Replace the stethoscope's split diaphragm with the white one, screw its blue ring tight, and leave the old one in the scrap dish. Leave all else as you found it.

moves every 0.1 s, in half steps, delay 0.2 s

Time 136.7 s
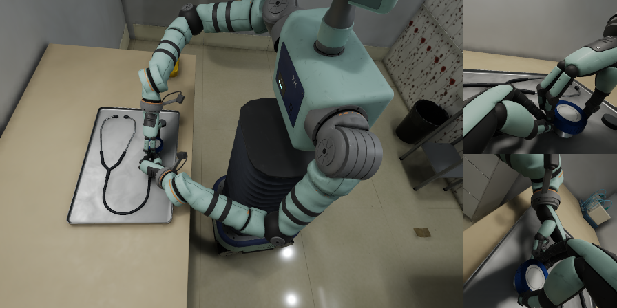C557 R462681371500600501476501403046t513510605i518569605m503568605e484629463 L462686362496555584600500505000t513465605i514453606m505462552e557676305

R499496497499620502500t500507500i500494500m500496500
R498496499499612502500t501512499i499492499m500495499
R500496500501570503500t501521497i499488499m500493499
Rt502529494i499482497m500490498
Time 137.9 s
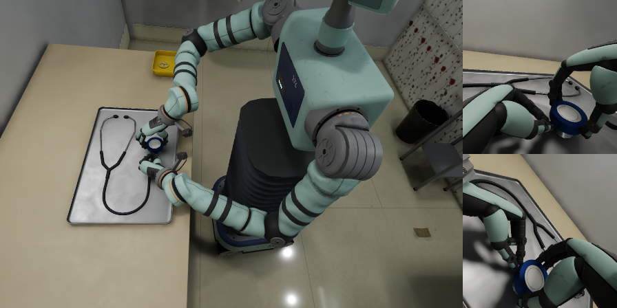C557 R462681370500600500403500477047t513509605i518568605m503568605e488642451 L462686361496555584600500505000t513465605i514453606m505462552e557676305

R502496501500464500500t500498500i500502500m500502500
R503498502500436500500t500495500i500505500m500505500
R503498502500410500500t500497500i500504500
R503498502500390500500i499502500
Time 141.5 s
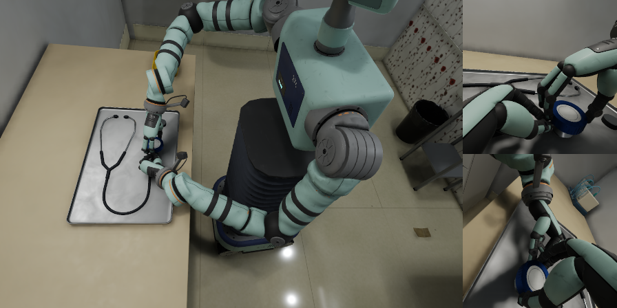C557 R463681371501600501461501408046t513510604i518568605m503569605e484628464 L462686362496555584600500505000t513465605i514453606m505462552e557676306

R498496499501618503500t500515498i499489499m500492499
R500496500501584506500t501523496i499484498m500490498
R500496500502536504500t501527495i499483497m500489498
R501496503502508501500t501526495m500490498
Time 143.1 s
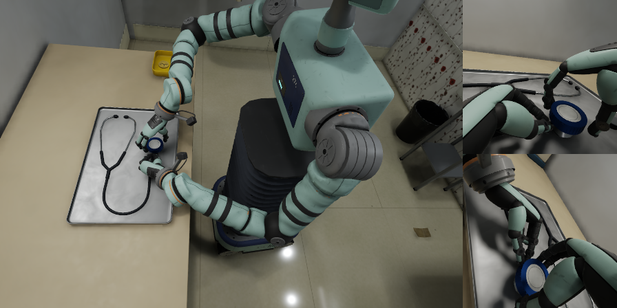C557 R462681371500600501426501433057t513504605i518574605m503573605e487637459 L462686361496555584600500505000t513465604i514453606m505462552e557676305

R502496501498386499500t500501500
R497496501498384499500i502500500
R501496498498382499500
R504496498498380499500
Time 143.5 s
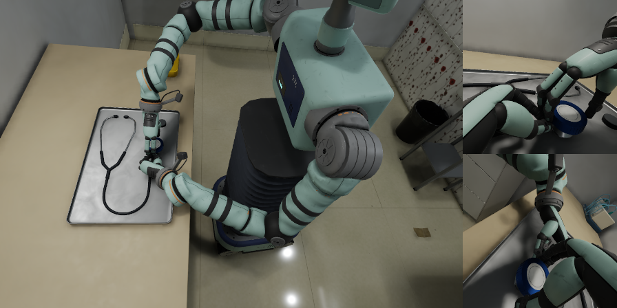C557 R462681371500600501503502400057t513504605i517574605m503573605e483626463 L462686362495555584600500505000t513465605i514453606m505462552e557676305

R503496499498380499500
R504498501500380500500
R504496501502380501500i499500500
R503496499502382501500
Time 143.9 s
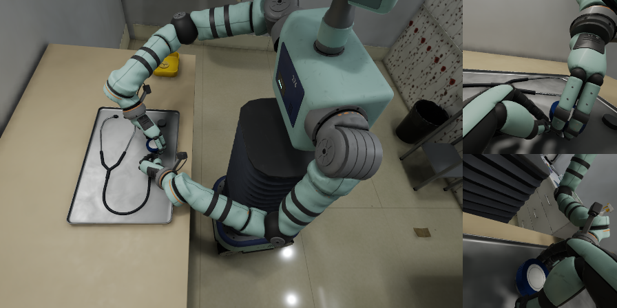C557 R462681371500600499580499440057t513505605i518574605m503574605e480627446 L462686362496555584600500505000t513465604i514453606m505462552e557676305

R502496501502412501500
R502496501503460502500
hold
hold
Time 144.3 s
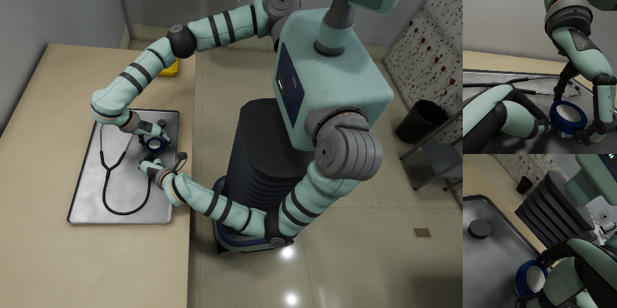C557 R462681371501600499600499505057t513505605i517574605m503574605e480623425 L462686361496555584600500505000t513465604i514453606m505462552e557676305

hold
Ri500499500m500499500
R502496501t500505500i500494500m500495500
R502494501500502500500
R503496502500506500500t500505500i500494500m500495500
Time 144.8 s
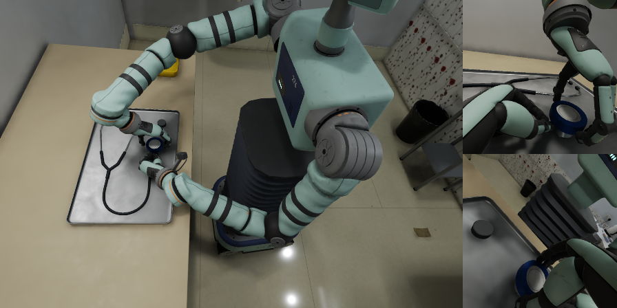C557 R462681371500600500600500509057t513505605i517574605m503574605e480623423 L462686361496555584600500505000t513465604i514453606m505462552e557676305

R503496502500510500500t500499500i501500500m500498500
R502496501500520500500t501516498i500490499m500495499
R502498501499536502500t502533492i499479496m500489497
R503498502499570502500t504544485i499471493m501484496
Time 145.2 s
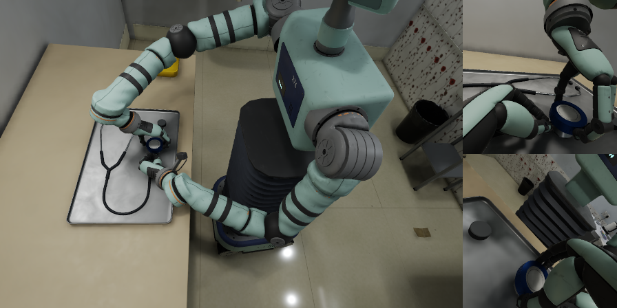C557 R462681371500600500600500505050t513508605i518570605m503570606e480623424 L462686361496555584600500505000t513465604i514453606m505462552e557676305

R503498502500602500500
R503498502498616499500t504543484i499469491m501482495e507516607
R502498501497618501500t504541485i498471492m500483496
R502498501499618502500t504537488i498474493m500485496
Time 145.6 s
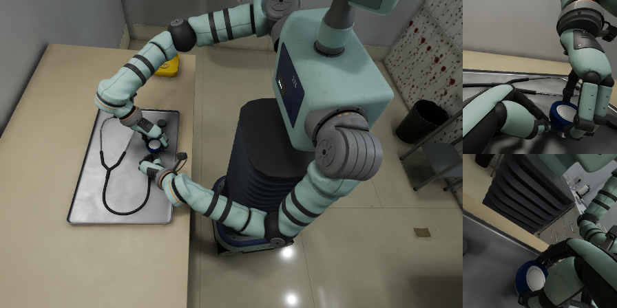C557 R462681371500600501590501456045t513511604i519568605m504569605e479626438 L462686361496555584600500505000t513464604i514453606m505462552e557676305

R502498501499618502500t504531492i498479496m500488498
R501498498497614501500t503525495i499483497m500490498
R503498499497608501500t502519497i499487498m500492499e514506538
R503498499497598501500t501515498i499489499m500493499e520538518
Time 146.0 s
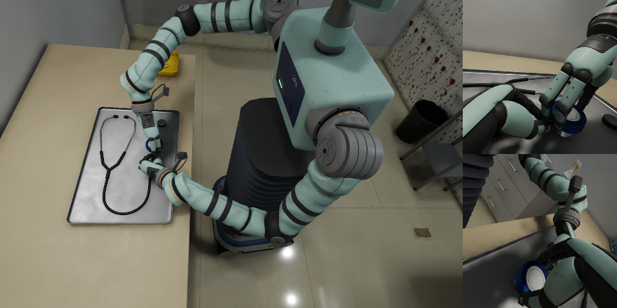C557 R462681371499600502533502405045t512511605i518568605m503569605e482626459 L462686362496555584600500505000t513464604i514453606m505462552e557676305

R500498500497586501500t501515498
R500498500500574500500t502520496i499486498m500491498
R500498500500562500500t503530493i498480496m500488497
R500498500499552502500t505541487i498473493m500484496
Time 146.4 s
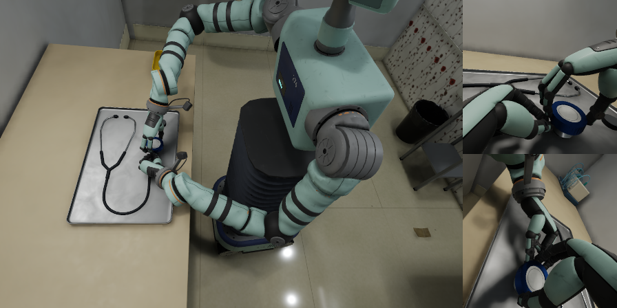C557 R462681371500600500457500410046t513510605i519568605m503569605e485630464 L462686362496555584600500505000t513464604i514453606m505462552e557676306

R499498502501546503500t506542485i498472492
R499496502502542501500t507541486i498474493
R499498502500536500500t507539488i498476494m500486497
R499498502500524500500t506535490i498479495m500488497
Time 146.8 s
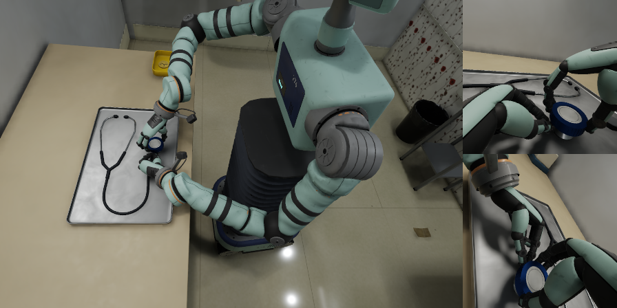C557 R462681370500600499423500436045t511510604i519566605m503568605e486636459 L462685362496554584600500505000t513464604i514453606m505462552e557676306

Rt506529493i497483497m500490498
Rt506523496i497488498m500492499
Rt507517498i497491499m500494499
Rt507514498i498493499m500496499
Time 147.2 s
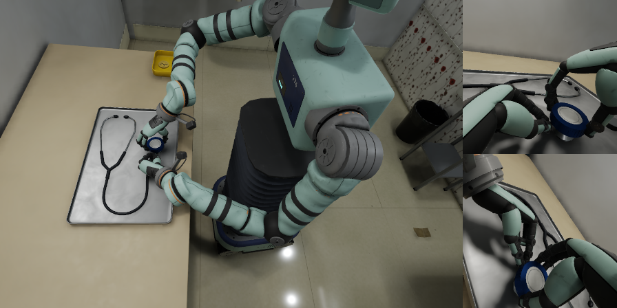C557 R463681370500600499411500454045t511509605i519566605m503568605e487638456 L462685362496554584600500505000t513464604i514452606m505462552e557676306

R499498502500510500500i498493499
R499498502500520500500t505522497i498489498m500494499
R500498500500526500500t505532493i498482496m500492498
R503498499500526500500t506544485i499473492m500488497
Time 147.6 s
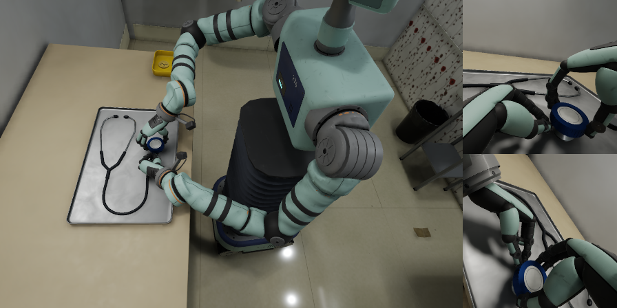C557 R462681370500600499410500456047t514508604i518567605m503567605e487638456 L462686362496555584600500505000t513464604i514452606m505462552e557676305

R503498499502518501500i499474493m500489497
Rt507542486i499475493m500490497
Rt508539489i499477494m500491498
Rt508535491i499479495m501492498
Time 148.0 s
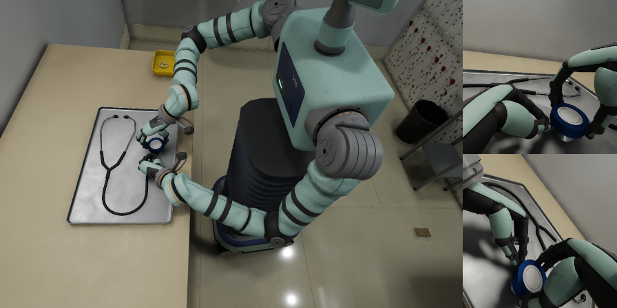C557 R462681371500600499404499470044t512509604i518566605m503565605e487641453 L462686361496555584600500505000t513464604i514452606m505462552e557676305

Rt507526495i499485497m500495499
R500498500501500498500t503511499i499494499m500498499
Rt499500500i499500500m499500500
Rt500499500i500501500m500501500
Rt501499500i500502500m500502500
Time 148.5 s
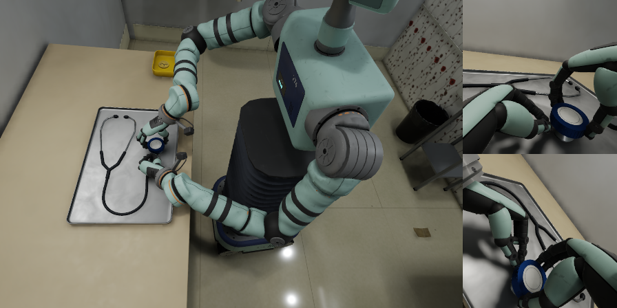C557 R462681371500600500404500471046t511508604i518567605m503565605e487641452 L462686361496555584600500505000t513464604i514452606m505462552e557676305

Rt501499500i500503500m500503500
R503496499t501497500i500505500m500505500
R503484499t502493499i500509500m500509500
R502470501t502490500i500514500m500514500
